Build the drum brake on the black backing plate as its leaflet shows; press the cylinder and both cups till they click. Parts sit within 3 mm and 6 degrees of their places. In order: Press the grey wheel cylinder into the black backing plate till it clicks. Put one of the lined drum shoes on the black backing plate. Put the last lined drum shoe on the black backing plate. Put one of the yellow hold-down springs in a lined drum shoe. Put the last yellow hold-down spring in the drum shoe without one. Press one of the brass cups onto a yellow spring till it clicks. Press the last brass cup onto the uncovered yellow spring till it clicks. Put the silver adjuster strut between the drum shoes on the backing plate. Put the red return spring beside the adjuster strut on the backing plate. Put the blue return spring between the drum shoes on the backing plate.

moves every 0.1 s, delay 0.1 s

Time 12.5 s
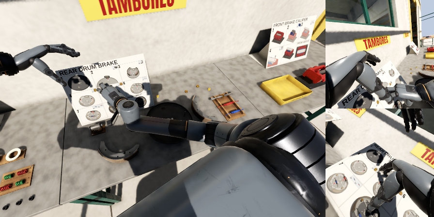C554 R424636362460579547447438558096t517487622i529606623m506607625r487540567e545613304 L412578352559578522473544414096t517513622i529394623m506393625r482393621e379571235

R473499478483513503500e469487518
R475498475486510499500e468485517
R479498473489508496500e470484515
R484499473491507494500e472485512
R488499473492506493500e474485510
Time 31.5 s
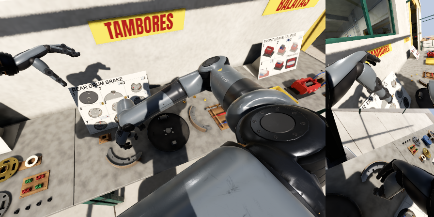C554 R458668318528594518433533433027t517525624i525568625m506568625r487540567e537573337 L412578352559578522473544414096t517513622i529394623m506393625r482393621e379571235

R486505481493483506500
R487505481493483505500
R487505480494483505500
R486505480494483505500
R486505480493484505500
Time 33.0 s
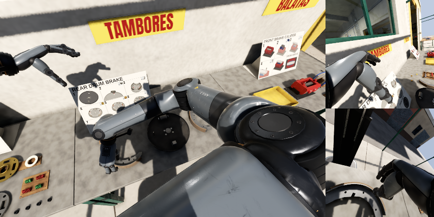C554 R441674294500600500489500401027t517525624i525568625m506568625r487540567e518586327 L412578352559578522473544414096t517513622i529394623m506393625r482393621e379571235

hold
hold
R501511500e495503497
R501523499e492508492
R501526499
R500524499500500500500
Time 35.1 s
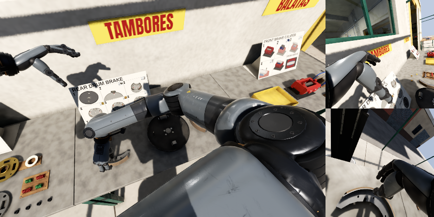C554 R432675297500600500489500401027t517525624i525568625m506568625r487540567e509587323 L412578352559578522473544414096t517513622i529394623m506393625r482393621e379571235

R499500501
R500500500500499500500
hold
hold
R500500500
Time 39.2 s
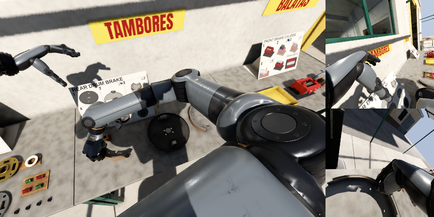C554 R429660301501600500459501409001t517537624i524555625m506553625r487542557e515579330 L412578352559578522473544414096t517513622i529394623m506393625r482393621e379571235

R517500508500518499500
R516499508500518500500
R517499507500519500500
R517499507500519499500
R516500507500519499500
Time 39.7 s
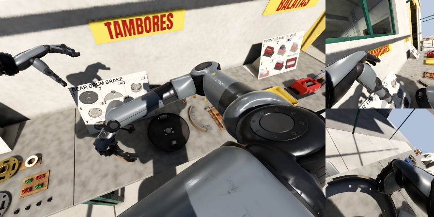C554 R438660305502600499430501429001t517537624i524555625m506553625r487542557e531576335 L412578352559578522473544414096t517513622i529394623m506393625r482393621e379571235

R516500507500519499500
R516499507500519500500
R516500507500518500500
R515500507500518499500
R515499507500519499500
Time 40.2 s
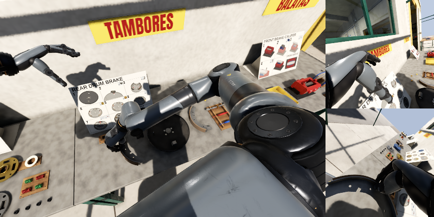C554 R447660309503600499410502457001t517537624i524555625m506553625r487542557e546577335 L412578352559578522473544414096t517513622i529394623m506393625r482393621e379571235

R515499507501519499500
R516500507501519499500
R516500507500519499500
R516500507500519499500
R515499507500519500500
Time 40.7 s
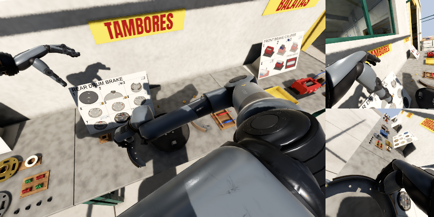C554 R455660313504600498400503492001t517537624i524555625m506553625r487542557e561583328 L412578352559578522473544414096t517513622i529394623m506393625r482393621e379571235

R516500508500519500500
R516500507500518499500
R516500507500518499500
R516499507501519499500
R517500508501519499500
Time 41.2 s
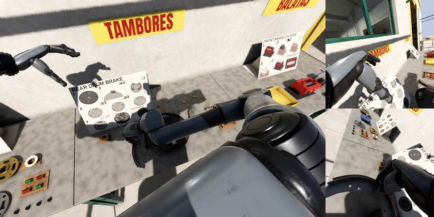C554 R463660317503600497404504527001t517537624i524555625m506553625r487542557e571589319 L412578352559578522473544414096t517513622i529394623m506393625r482393621e379571235

R517500507500519499500
R518500507500518499500
R518500508500518500500e512502488
R519500509500519500500
R520500509500519499500
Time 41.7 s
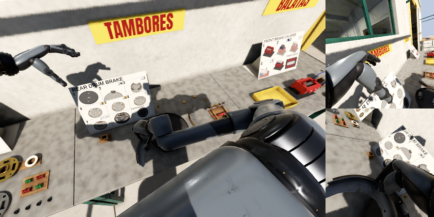C554 R473661321503600496419504558001t517537624i524555625m506553625r487542557e579592311 L412578352559578522473544414096t517513622i529394623m506393625r482393621e379571235

R520499509500519499500
R519499509500519499500t503529487i499486494m500488494r500501499
R519500509500518500500
R519500508500518500500
R519500508499519500500e505502491
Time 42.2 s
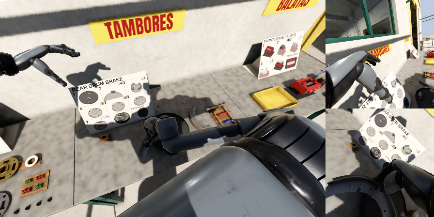C554 R483661326502600495444505583001t517537624i524555625m506554625r486543556e585594304 L412578352559578522473544414096t517513622i529394623m506393625r482393621e379571235

R517499508499519500500e504502493
R517499508500519500500
R516499508500518500500
R516500507499518500500
R516500507499519500500
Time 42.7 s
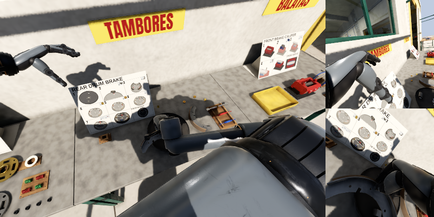C554 R492661331499600495476505597001t517537624i524555625m506554625r486543556e587596298 L412578352559578522473544414096t517513622i529394623m506393625r482393621e379571235

R516499507500519500500
R516499507500519499500e498505494
R515499507499519499500
R515500507499519500500
R515500507500519500500
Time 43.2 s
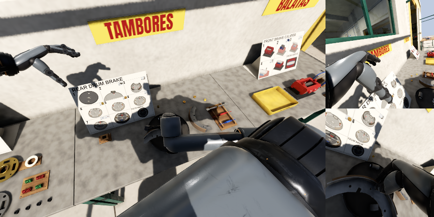C554 R501661335498600494512506599001t517537624i524555625m506554625r486543556e587599294 L412579352559578522473544414096t517513622i529394623m506393625r482393621e379571235

R516499507500518500500
R515499506499518500500
R515499507499519500500
R515499507500519500500e496506496
R516500507500519500500
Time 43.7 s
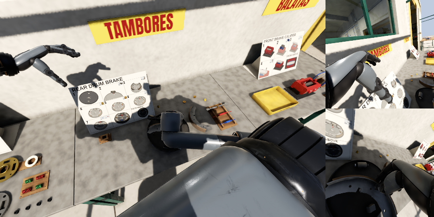C554 R509661339495600495546507589001t517537624i524555625m506554625r486543556e585603289 L412579352559578522473544414096t517513622i529394623m506393625r482393621e379571235

R516499507500519500500
R516499507500519500500
R516499507499518500500
R516499507499518501500
R517499507500519500500e494505496
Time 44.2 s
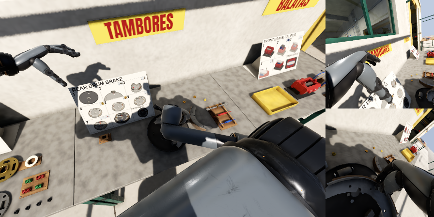C554 R518661343494600496573507567001t517537624i524555625m506554625r486543556e582607286 L412579352559578522473544414096t517513622i529394623m506393625r482393621e379571235

R517500507500519500500e494505498
R517499509500519500500
R518499508500518500500
R518499508500518500500
R516503507499516501500
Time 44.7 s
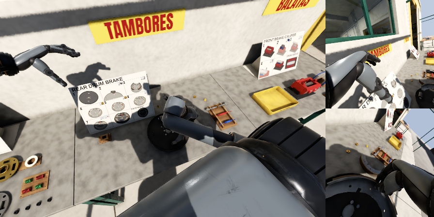C554 R527662347493600499592507538001t517537624i524555625m506554625r486543556e579610284 L412579352559578522473544414096t517513622i529394623m506393625r482393621e379571235

R513507506500513501500
R508513504500508500500
R503518501
R501513500
R500505500
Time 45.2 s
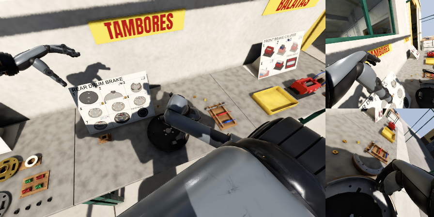C554 R532668349492600499597508522001t517537624i524555625m506554625r486543556e576613282 L412579352559578522473544414096t517513622i529394623m506393625r482393621e379571235

hold
R500499499
hold
hold
hold
R500499500500497502500e506496501
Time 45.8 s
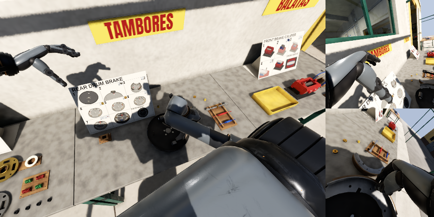C554 R532669349492600499597508522001t517537624i524555625m506554625r486543556e575613282 L412578352559578522473544414096t517513622i529394623m506393625r482393621e379571235

R500499500499495504500
R500499499499496504500
R500499499
hold
hold
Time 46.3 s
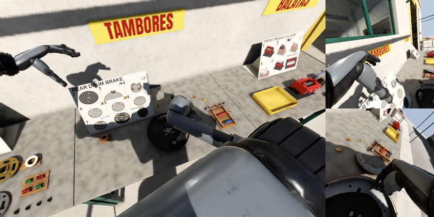C554 R531669349488599498595512527001t517537624i524555625m506554625r486543556e578611282 L412578352559578522473544414096t517513622i529394623m506393625r482393621e379571235

hold
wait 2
R500500500
R500501500
R500502500
R500504500
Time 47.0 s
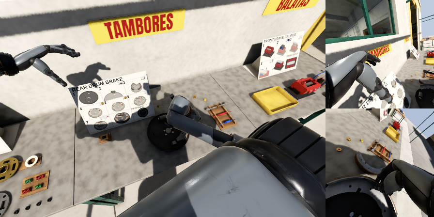C554 R531670349488599498596512527001t517537624i524555625m506554625r486543556e578611282 L412579352559578522473544414096t517513622i529394623m506393625r482393621e379571235

R500505499
R499504499
R500504499
R500505500
R500505500
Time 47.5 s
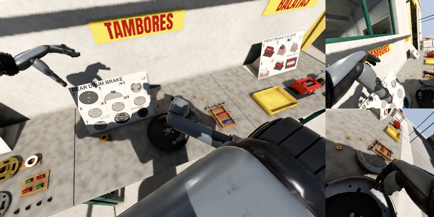C554 R531673349488599498596512527001t517537624i524555625m506554625r486543556e577612282 L412579352559578522473544414096t517513622i529394623m506393625r482393621e379571235

R500503500
hold
R500499499
hold
hold
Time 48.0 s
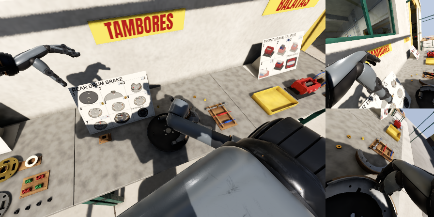C554 R531674349488599498596512527001t517537624i524555625m506554625r486543556e577612281 L412579352559578522473544414096t517513622i529394623m506393625r482393621e379571235

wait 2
R500500499
R500501499
R500502499m500489494
R500504500
R499504500500499501500
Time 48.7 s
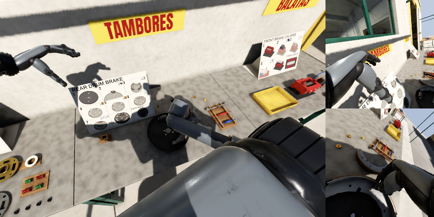C554 R531675349488599498596512527001t517537624i524555625m506554625r486543556e577612281 L412579352559578522473544414096t517513622i529394623m506393625r482393621e379571235

R499504499
R500503499500499500500
R500503499
R499502499
hold
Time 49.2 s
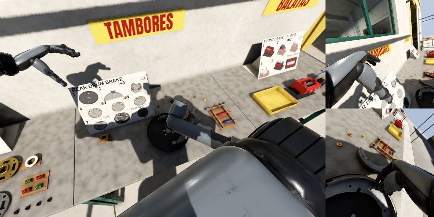C554 R531678349488599497595512528001t517537624i524555625m506554625r486543556e576612281 L412579352559578522473544414096t517513622i529394623m506393625r482393621e379571235

hold
Rt503527488m500489495
R499501499t501514496i499493498m500495498
Rt500499500i500501500m500500499
Rm500501500
Rt500499500i500501500m500501500
Rt500498500i500502500m500502500
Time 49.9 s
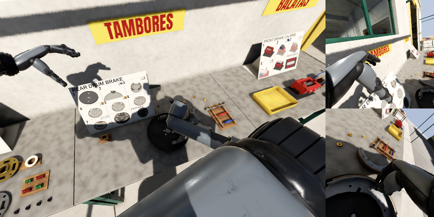C554 R531678350488599498595512528004t517536624i524557625m506555625r486543556e576612281 L412578352559578522473544414096t517513622i529394623m506393625r482393621e379571235

R500500500t500497500i500503500m500503500
Rt500494499i501508499m500509499r500498504
Ri501506499r500499505
Rt500497500i500503500m500504500r500499505
Rr500499506
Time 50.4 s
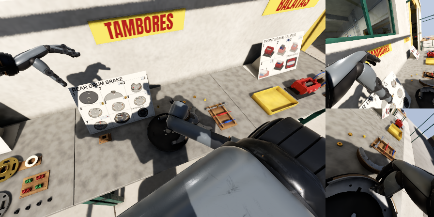C554 R531678349488599497595512528017t517530623i525564624m506563624r487542559e576612281 L412579352559578522473544414096t517513622i529394623m506393625r482393621e379571235

hold
Rt500501500r500499504
hold
hold
Re503497505
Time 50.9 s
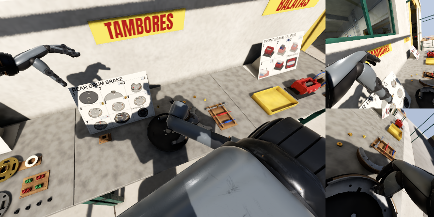C554 R531678349488599497595512528017t517530624i525564625m506564625r487540566e576612281 L412579352559578522473544414096t517513622i529394623m506393625r482393621e379571235

R499500500e510489514
Re515482523
Re516478527
R500500500e514476528
R499499500e511475528
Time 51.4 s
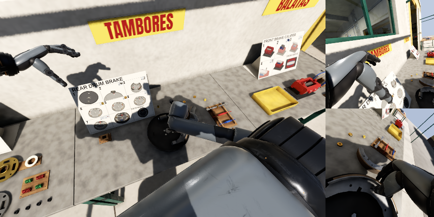C554 R531678349488599498595512528017t517530624i525564625m506564625r487540566e582606290 L412579352559578522473544414096t517513622i529394623m506393625r482393621e379571235

Re509474528
Re506481520
hold
hold
hold
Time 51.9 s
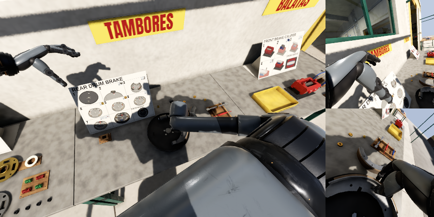C554 R531678349488599498595512528017t517530624i525564625m506564625r487540566e585596301 L412578352559578522473544414096t517513622i529394623m506393625r482393621e379571235

R500482499
R500466500499499500500
R500463501497494501500e512481506
R499469502494490501500e510480508
R498482503491487502500e506484508
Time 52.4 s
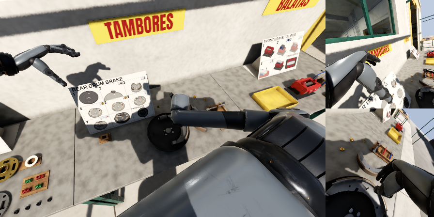C554 R531666350487599494593514533017t517530624i525564625m506564625r487540566e589591302 L412578352559578522473544414096t517513622i529394623m506393625r482393621e379571235

R498495503490485502500
R498500503491484502500
R498501503491484502500
R498501503490484502500
R498501502490484503500
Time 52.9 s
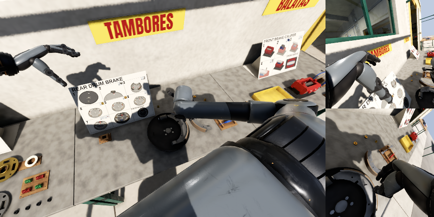C554 R530663350488596473580525554017t517530624i525564625m506564625r487540566e591585305 L412578352559578522473544414096t517513622i529394623m506393625r482393621e379571235

R497501502491484503500
R497501502491485502500
R497500503490485502500
R498501503490484502500
R498501503491484502500
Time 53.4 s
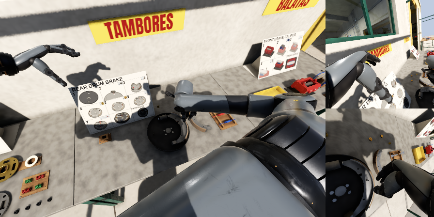C554 R529663351495588453561540569017t517530624i525564625m506564625r487540566e590582309 L412578352559578522473544414096t517513622i529394623m506393625r482393621e379571235

R497501502491484503500
R497501502491484503500
R498501502492484503500
R499500502493484504500
R501499502493484505500
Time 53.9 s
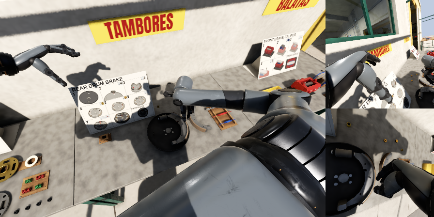C554 R528664352507579439536555576017t517530624i525564625m506564625r487540566e587581312 L412578352559578522473544414096t517513622i529394623m506393625r482393621e379571235

R503499502495484506500
R504498503496484507500
R504498502496483507500e504490501
R505497502496483507500
R504498502496484507500
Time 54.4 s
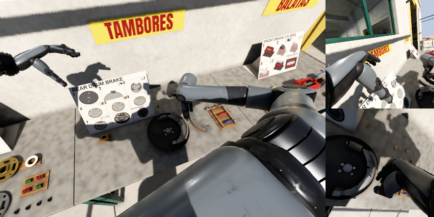C554 R530663353518574436505565576017t517530624i525564625m506564625r487540566e588578313 L412579352559578522473544414096t517513622i529394623m506393625r482393621e379571235

R504498502496484507500
R505497502497484507500
R505497502497484508500
R505498501496483508500
R504498501496483507500
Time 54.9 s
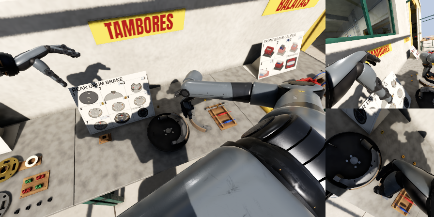C554 R533662354527573437473568568017t517530624i525564625m506564625r487540566e590575313 L412579352559578522473544414096t517513622i529394623m506393625r482393621e379571235

R504498502496484507500
R504498502496484507500
R504497501496484507500
R505497501496483508500
R505498502497483508500
